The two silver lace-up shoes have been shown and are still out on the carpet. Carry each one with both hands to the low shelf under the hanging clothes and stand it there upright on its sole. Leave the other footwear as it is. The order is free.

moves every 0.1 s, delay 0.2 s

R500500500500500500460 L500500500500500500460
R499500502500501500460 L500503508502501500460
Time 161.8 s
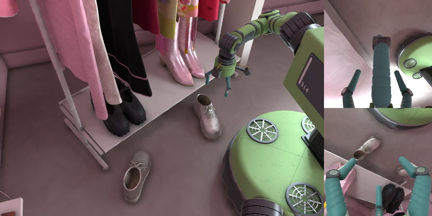C550 R562728473500600500528500404102e613680520 L540677293500600500472500596102e608636283

R498500504501502501460e499494503 L499507520504502501460
R496500508502504501460e499491505 L499513537508504502460
R494500511502505502480e499488506 L498519552510506503477
R492500514503506502500e500491505 L498522563513507504500
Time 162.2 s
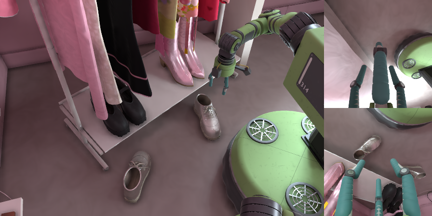C550 R561728474500600501526501403052e613679520 L540679298499600504474496597062e607637283

R491500515503507502500e502494503 L497525570514508504500
R492500515503507502500 L498525572515508504500
R492500515503507502500 L498526573515508505500
R492500515503507502500 L498526574515507505500
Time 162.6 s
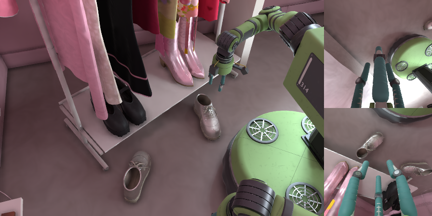C550 R559728478498600504519504402049e613676522 L539686318496598517483482597049e606641283

R492500516503507502500 L498526574515507505500
R491500516503507503500 L498526574515507505500
R491500516503507503500 L498525574515508506500e483521512
R492500516503507503500 L497525574514507507500e482522514
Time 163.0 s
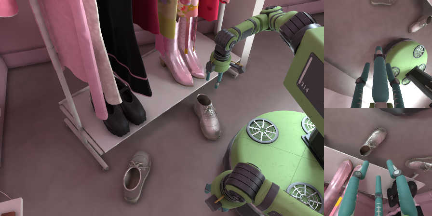C550 R557728483496600507513507401049e614676521 L538694339493595531490468594049e603646285

R492500516503507502500 L498525573514507507500e481523516
R492500516503507502500 L498526573514507507500e480526519
R491500516503507502500 L498526573514507507500e479527522
R491500515502507503500 L497525573514507507500
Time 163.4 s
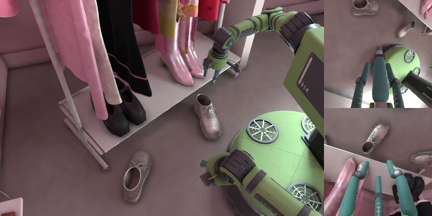C550 R554728488494599510505510401049e615677521 L537702362490588546500454589049e597653289

R491500515502507503500 L498525573514507508500
R492500516502507503500 L497525573514506508500
R492500516503507503500 L498526573514506508500
R492500516503507503500 L497525573514506509500
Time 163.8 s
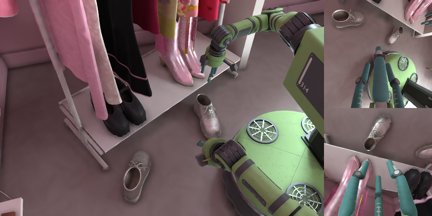C550 R551728492492599513497513401049e615677521 L536710385488580559511442581049e590662297

R491501516503507503500 L497526573514506509500
R491500516503507503500 L497525572515506510500e489536543
R491500516503508503500 L498525571515505510500
R492500515503507503500 L498524566514505510500
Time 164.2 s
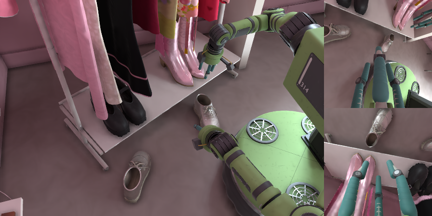C550 R548728498490598517488516402049e616678521 L535719411486567573523430568049e584676312

R493500514502507503500 L498522560512504509500
R494500511502506503500 L497519551510503508500
R495500509502505502500 L498515541509502507500
R496500506 L498511528506502505500
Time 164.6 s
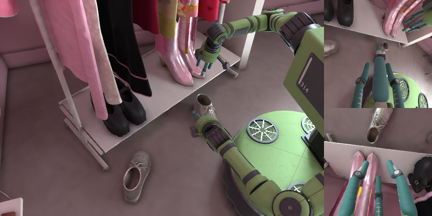C550 R546728502489597520480518404049e616678521 L535725429484555582532424557049e583684322

hold
L499503507
L499501502
hold
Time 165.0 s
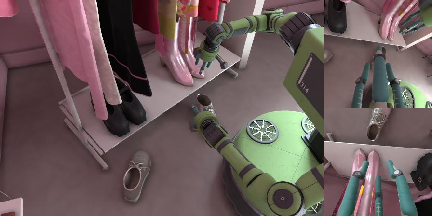C550 R545728504488597522477519405049e615678521 L535728438483549586537423551049e583690331

hold
L500501500
R500503500 L500503500
R500508500e501506501 L500508500e499506499
R500514500e501513501 L500514500e499513499
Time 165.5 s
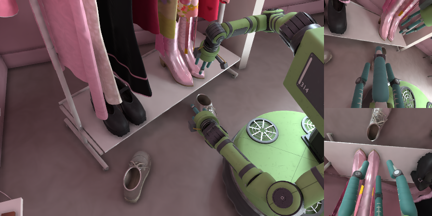C550 R545728504488597522477519405049e615678521 L534728438483549586538423551049e583690332

R500520500e501521501 L500521500e499520498
R500525500e501526500 L500526500e500526499
R500531500e501529500 L500531500e502530500
R500534500e502530499 L500534500e502532501
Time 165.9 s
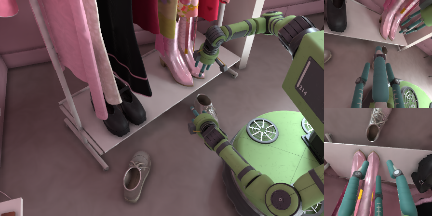C550 R545734504488597522477519405049e615684521 L535734438483549586538423551049e583696332

R500533500e501529500 L500532500e502531501
R500530500e501529500 L500530500e501529500
R500529500e501528500 L500529500e500529500
R500529500e501529500 L500529500e500529500
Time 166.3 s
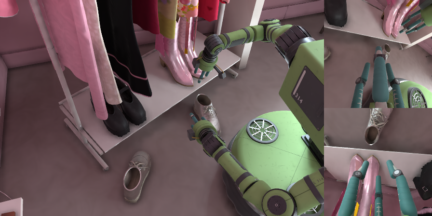C550 R545743504488597522477519405049e615691521 L534743438483549586538423551049e584703332

R500530500e501529500 L500530500e500529500
R500528500e501529500 L500528500e500529499
R500529500e501529500 L500529500e500529499
R500529500e501529500 L500529500e500529499
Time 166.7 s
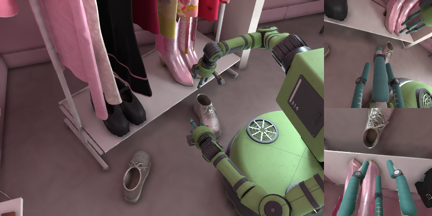C550 R545752504488597522477519405049e615700520 L534753438483549586538423551049e584712332

R500528500e501529500 L500529500e500529499
R500529500e501529500 L500529500e500529499
R500529500e501529500 L500529500e500529499
R500529500e501529500 L500528500e500529499
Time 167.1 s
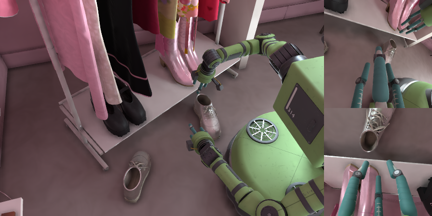C550 R545761504488597522477519405049e615709520 L535762438483549586538423551049e584721332

R500529500e501529500 L500529500e500529500
R500528500e500528500 L500528500e500529500
R500528500e500528500 L500528500e500528500
R500527500e500528500 L500527500e500528499
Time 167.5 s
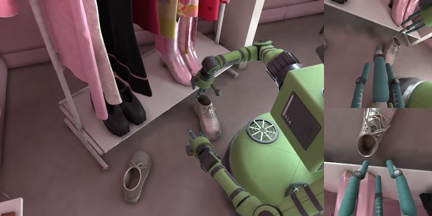C550 R545770504488597522477519405049e615718520 L535771438483549586538423551049e584731332

R500528500e500528500 L500528500e500528499
R500527500e500528500 L500528500e500528499
R500525500e500527500 L500526500e499527499
R500520500e500525501 L500521500e498524498
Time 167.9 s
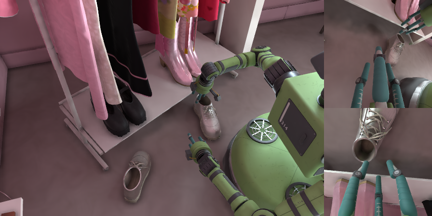C550 R545779504488597522477519405049e615727520 L535780438483549586538423551049e584740332

R500515500e500519501 L500514500e498517498
Le499510498
hold
hold
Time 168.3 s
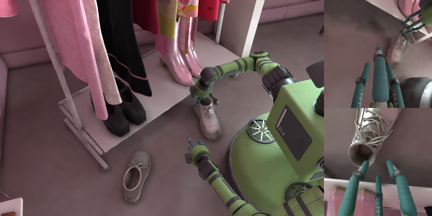C550 R545785504488597522477519405049e615735521 L535786438483549586537423551049e583747332

hold
R499502500
R499512502
R499522503499501501500 L500501500
R500531504
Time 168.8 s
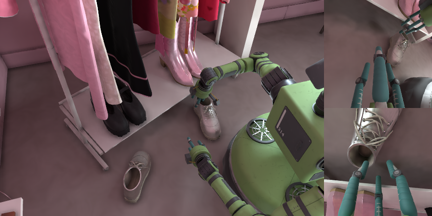C550 R545786504488597522477519405049e615736521 L535786438483549586538423551049e583748332

R499532504
R499529504
R500523504500500500483
R503515503
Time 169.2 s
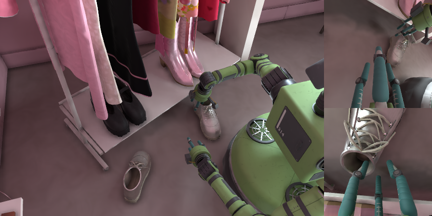C550 R544795506487597522476518405049e616738520 L535786438483549586538423551049e583748332

R506507503
R505503502
hold
hold
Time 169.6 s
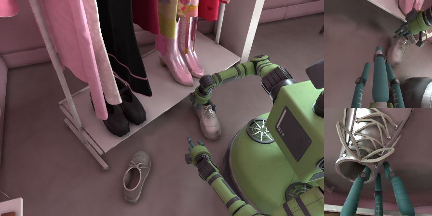C550 R546800507488597522476518405032e618739519 L535786438483549586538423551049e583748332

R501500500500500500468
hold
hold
hold
